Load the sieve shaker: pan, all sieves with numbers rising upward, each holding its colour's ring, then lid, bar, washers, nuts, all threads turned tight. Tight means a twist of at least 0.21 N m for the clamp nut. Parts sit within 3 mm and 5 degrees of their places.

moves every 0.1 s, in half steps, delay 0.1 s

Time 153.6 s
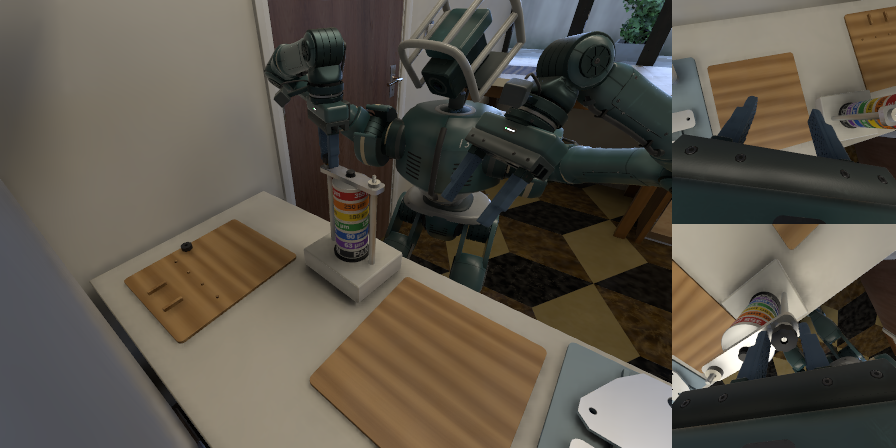C536 R491574408499600500453500588036e461539474 L540566343447582477460500592063e633559356

R500500500500396500500e488518487
R500500500500396500500
R500502500500394500500e494510493
R500502500500396500500e497504497
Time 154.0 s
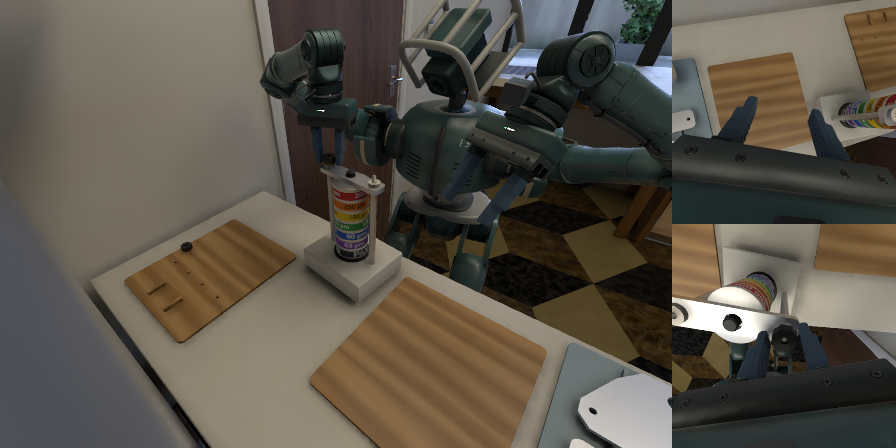C536 R491574408499600500404499529036e458544471 L540565343447582477460500592063e633559356

R502500501500396500500e500500500
R500500500500396500500e501500498
R500500500500394500500e504496501
R500500500500394500500
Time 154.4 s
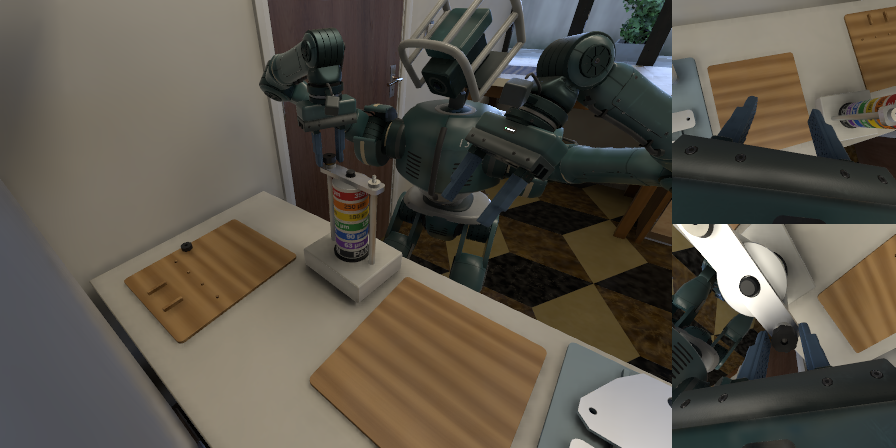C536 R491574408500600500412500453036e458545471 L540566343447582477460500592063e634559356

R500498500500396500500e500500500
R498500499500396500500e500498500
R500500500500394500500e501496503
R500502500500394500500e498502499
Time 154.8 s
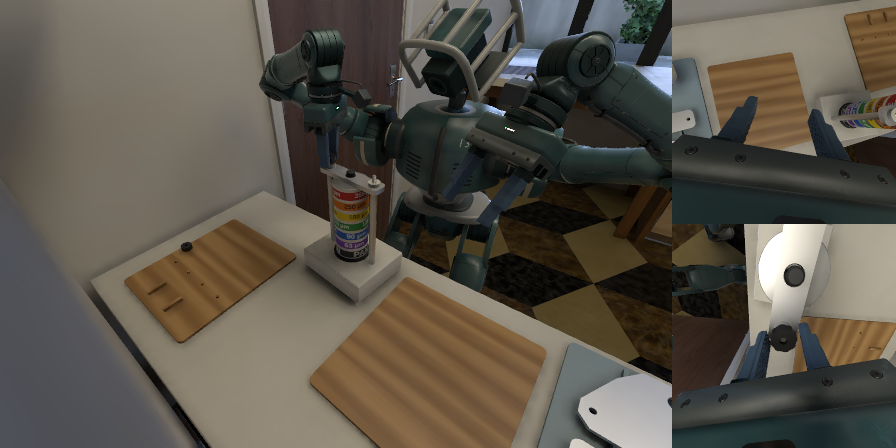C536 R491574408499600500471500404036e458545471 L540565343447582477460500592063e633559356

R500500500500396500500e502500501
R500500500500396500500e499504497
R500498500500404500500e502498501
R500500500500438500500
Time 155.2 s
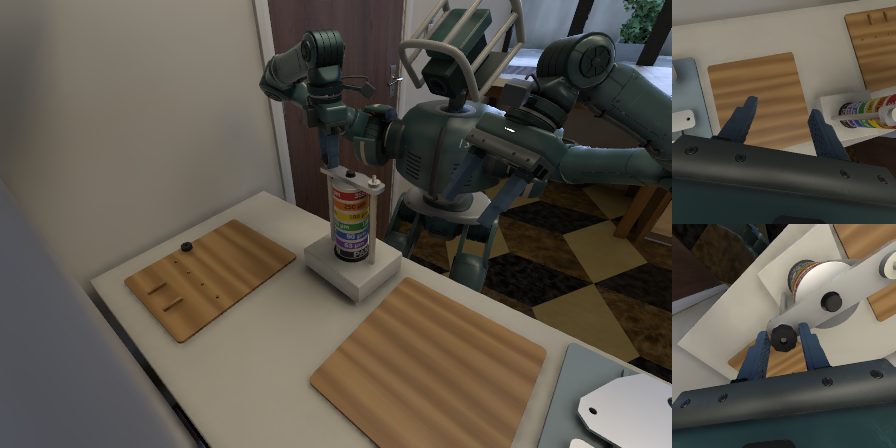C536 R491574408500600500547500412036e458545470 L540566343447582477460499592063e633559356

hold
hold
R500500500500500500480
hold
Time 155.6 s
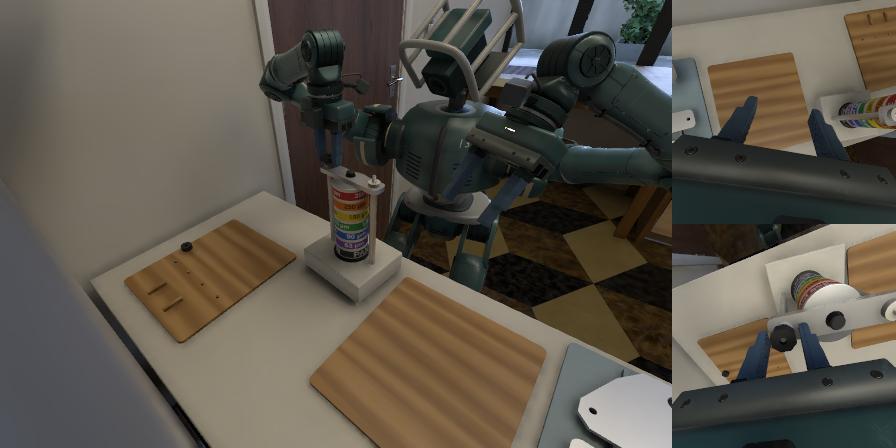C536 R491574408500600500569501428036e458545471 L540566343447582477460500592063e633559356

hold
hold
R500500500500508500500
R500500500500544500500e507486509
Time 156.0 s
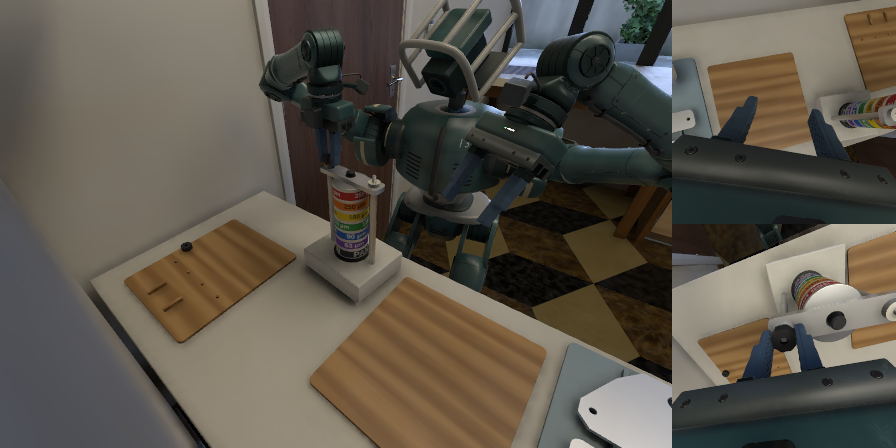C536 R491574408499600500569501428027e458545471 L540566343447582477460500592063e633559356

R500500500500582500500
R500500500500600500500e514476514
R500500500500602500500
R501500498500602500500e518478515
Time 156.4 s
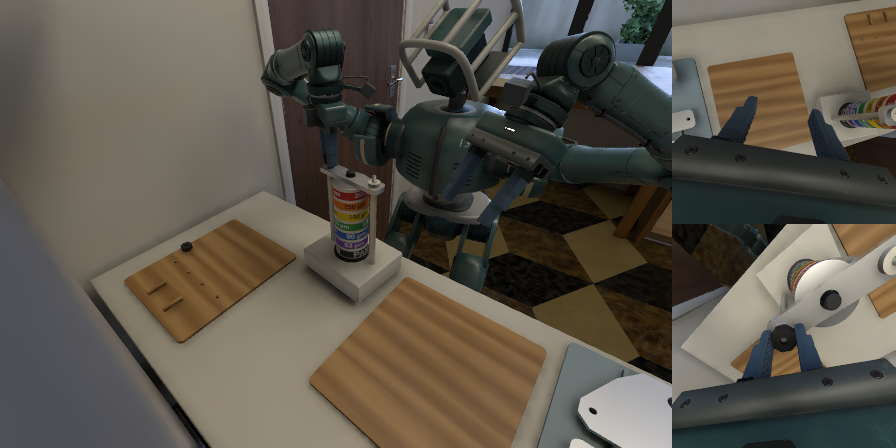C536 R491574408499600500526501403027e460541473 L540566343447582477460500592063e634559356

R501500498500602500500
R501500498500604500500
R501500498500604500500e520474514
R501500498500604500500
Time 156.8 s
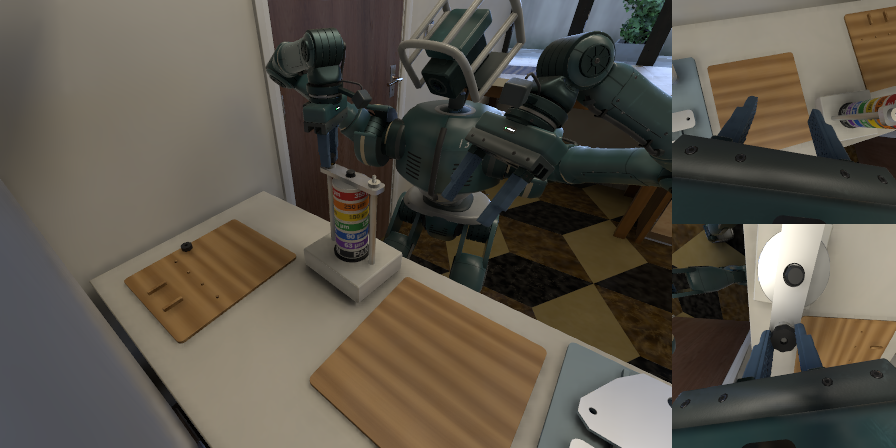C536 R491574408499600500451500413027e463537476 L540566343447582477460500592063e633559356

R501500498500604500500
R501500498500602500500e511488506
R501500498500602500500e504496501
R501500498500604500500e504498501
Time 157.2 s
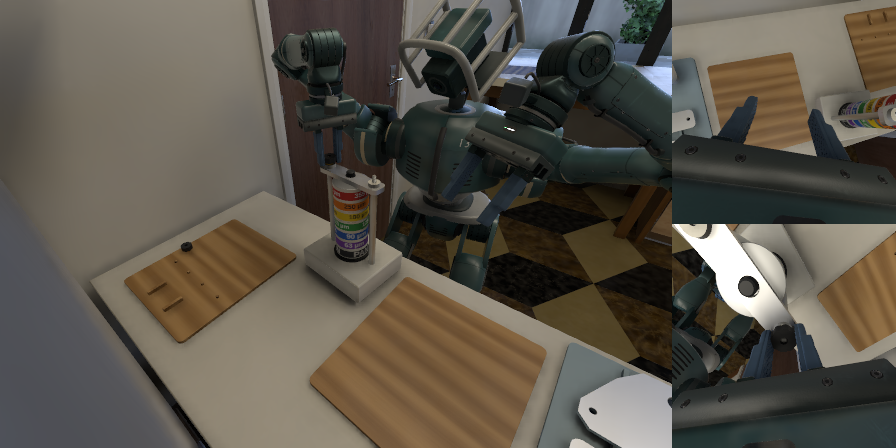C536 R491574408499600500404499472027e467532478 L540566343447582477460500592063e634559356

R501500498500604500500e500500500
R501500498500604500500e496504499
R501500498500604500500e498500499
R501500498500602500500e498502499
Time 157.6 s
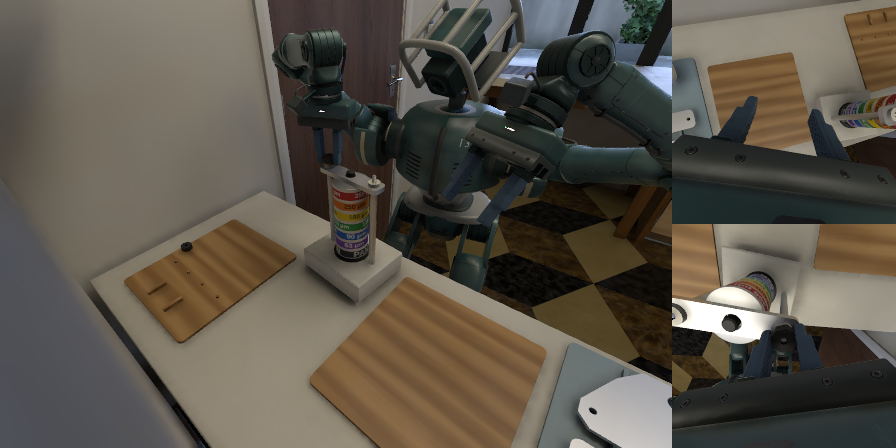C536 R491574408499600500412499548027e467532478 L540566343447582477460500592063e634559356

R501500498500602500500e502500501
R501500498500604500500e502500501
R501500498500598500500e502498501
R501500498500562500500
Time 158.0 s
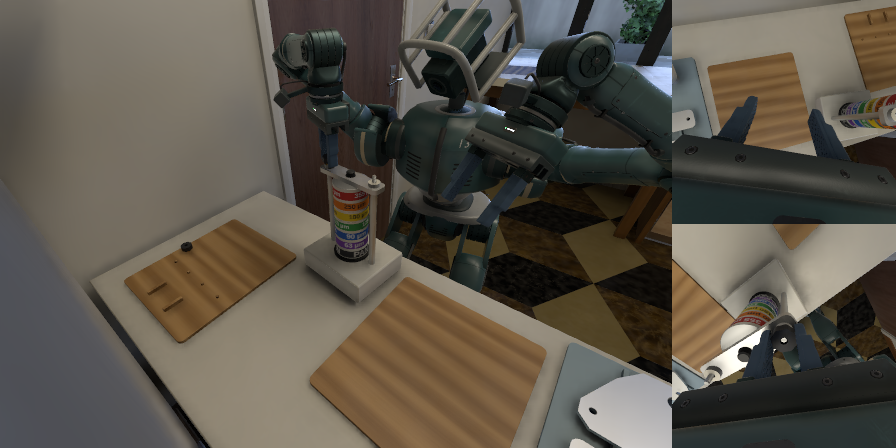C536 R491574408499600500470499595027e467532478 L540566343447582477460500592063e633559356

R501500498500524500500
hold
hold
R503500499500504500510
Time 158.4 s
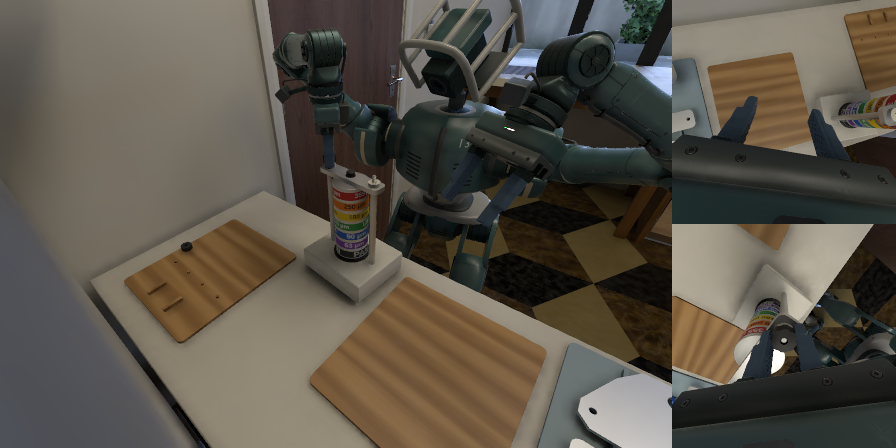C536 R491574408499600501495499600027e468532478 L540566343447582477460500592063e633559356

R503500499500502500509
R500500500
hold
R498492499
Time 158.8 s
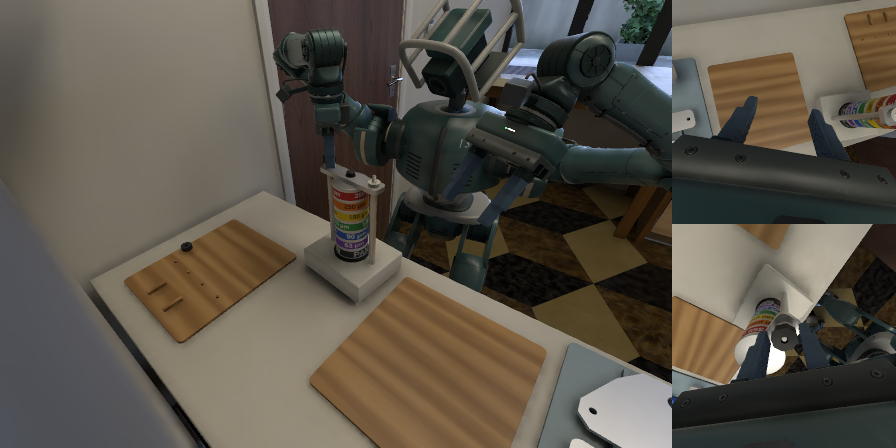C536 R491574408499600501496499600036e468532478 L540566343447582477460500592063e633559356

R500476500
R485468499500496500500
R462472494500490500500
R433484490500484500500
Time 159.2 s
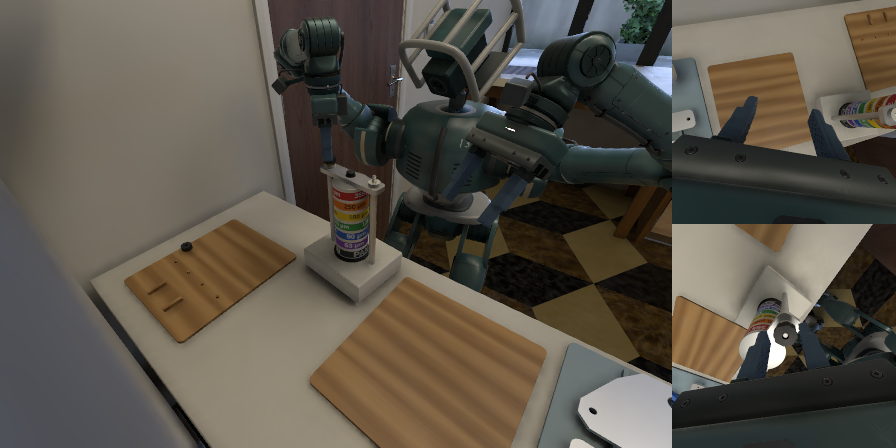C536 R489569407499600500494499600036e468531478 L540566343447582477460500592063e633559356

R407494486500476500500
R392502485500472500503
R388508485500472500500
R391514489499470502500
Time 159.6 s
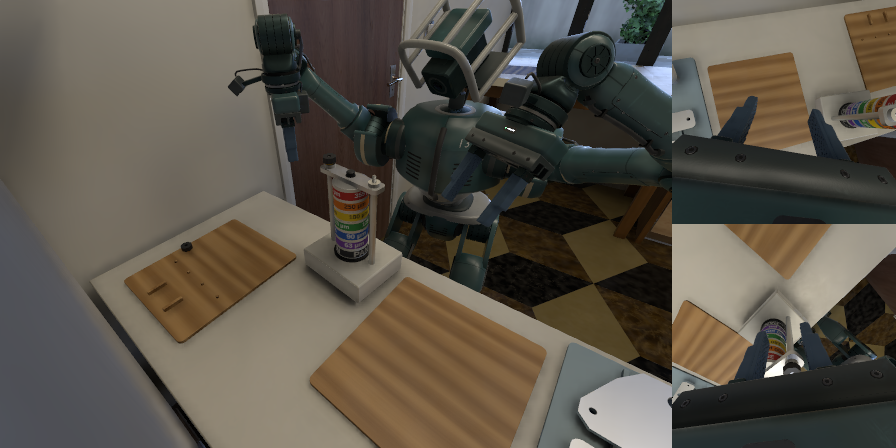C536 R468568404500600501477500597039e464536476 L540566343447582477460500592063e633559356

R391524495499468502500
R395538501499468502500
R400550505499470502500
R407560510499470502500e476532506
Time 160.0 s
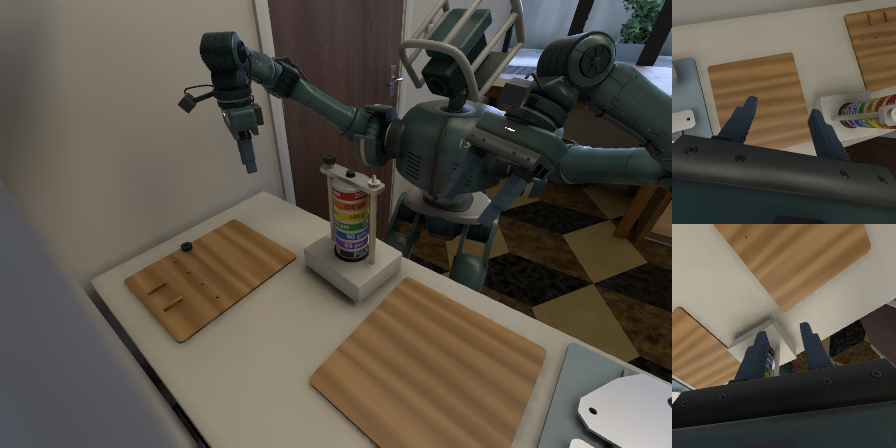C536 R445574403500600500455500589039e458544474 L540566343447582477460500592063e634559356

R413568516499470502500
R419572521499470502500
R419576521500472500500
R420576519500472500500
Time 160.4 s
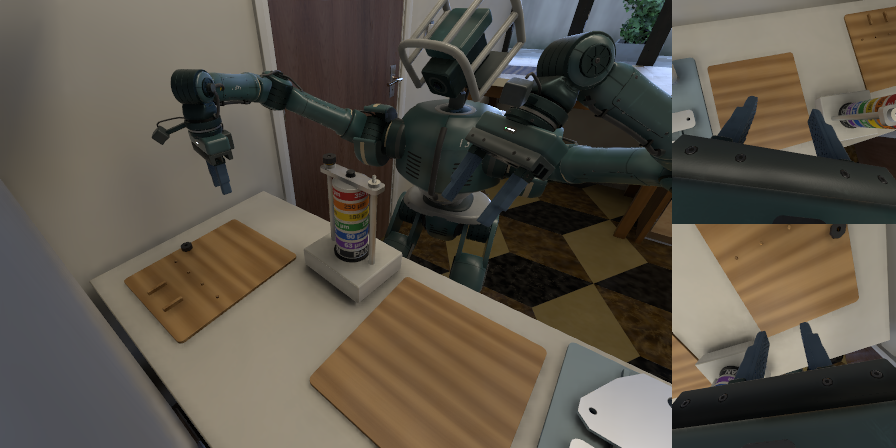C536 R427589407500600500436500577039e452552476 L540566343447582477460500592063e634559356

R420576519499470502500
R421574522499470502500
R421574522500472500500
R422576520500472500500
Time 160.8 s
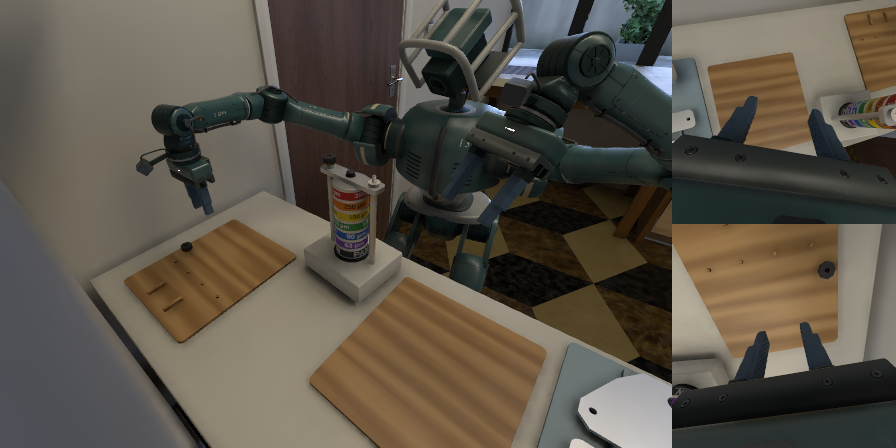C536 R409606411500600500421500561039e448561476 L540566343447582477460500592063e634559356

R422576520499472502500
R424576520499470502500
R430576516499470502500
R449570511499476502500
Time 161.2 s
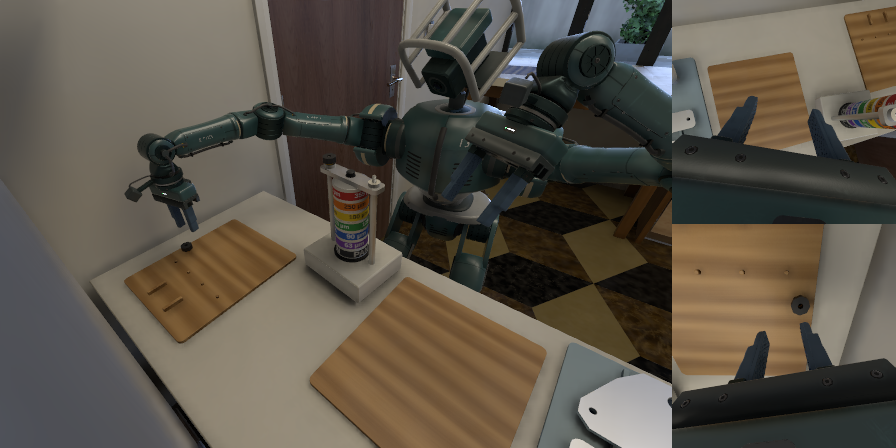C536 R393622415500600500410500543039e446570470 L540566343447582477460500592063e634559356

R474554505500482500500
R491532501500490500500
R499514497499496502500
hold
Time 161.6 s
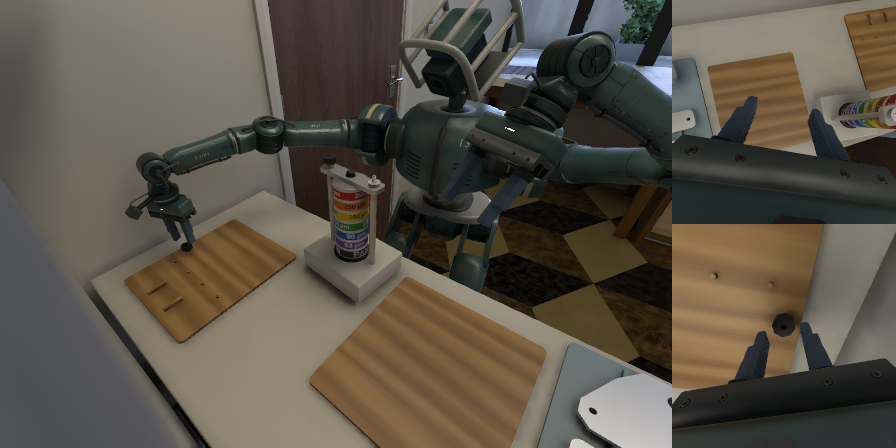C536 R387633417501600500405501532039e446578463 L540566343447582477460500592063e634559356

R500498500
hold
R500506500
R501518498
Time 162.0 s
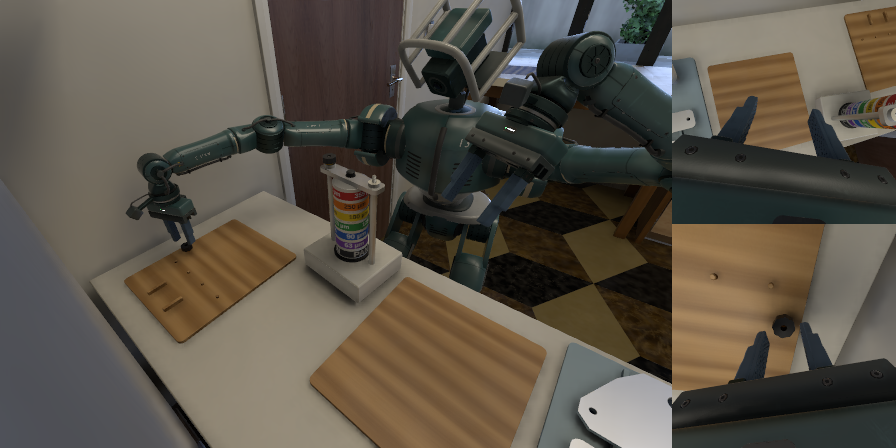C536 R387633416500600500405500532039e446577464 L540566343447582477460500592063e634559356

R501528498
R501532498
R500524500
hold
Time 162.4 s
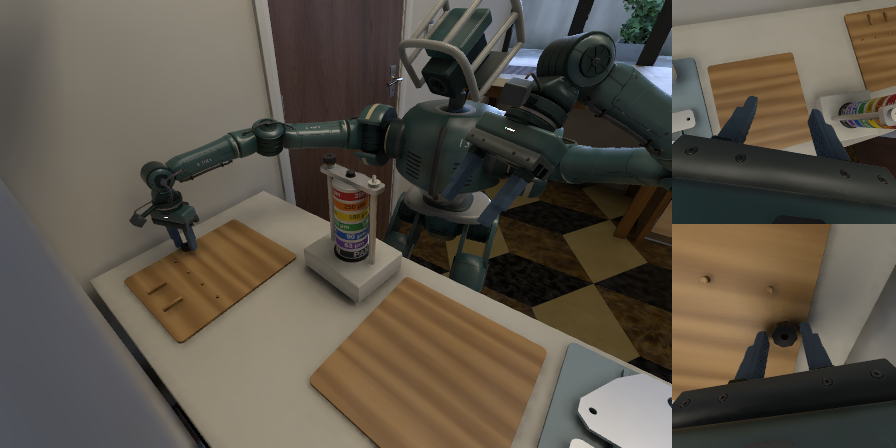C536 R388639416500600500405500532039e446580464 L540566343447582477460500592063e634559356

R500502500
R500500500500500500477
hold
hold
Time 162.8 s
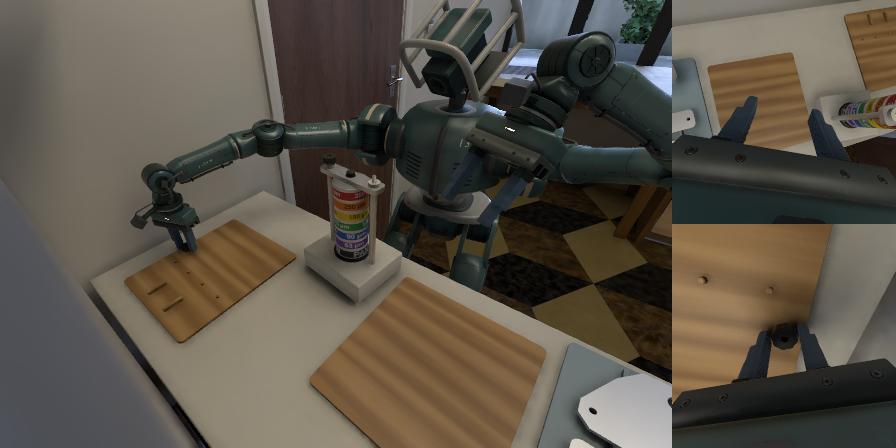C536 R387639416500600500405500532030e446580464 L540566343447582477460500592063e634559356

hold
hold
hold
R500484500500498500500
R500464500500494500500
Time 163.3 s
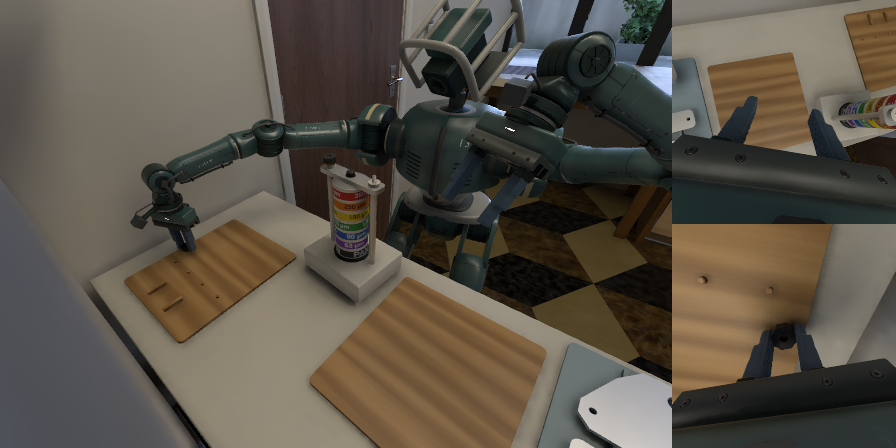C536 R387639416500600500405500532027e446580464 L540566343447582477460500592063e634559356

R505436498500472500500
R514420497500448500500
R542424490500436500500e502450535
R570438486501434498500
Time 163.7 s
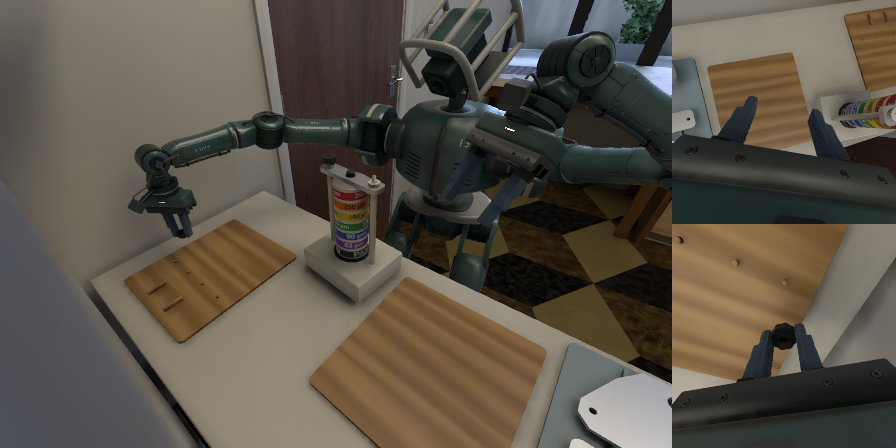C536 R390625416500600499400500506027e446575465 L540566343447582477460500592063e634559356

R585446483501432498500
R593448480501430498500
R598448479501430498500
R598450479499430497500
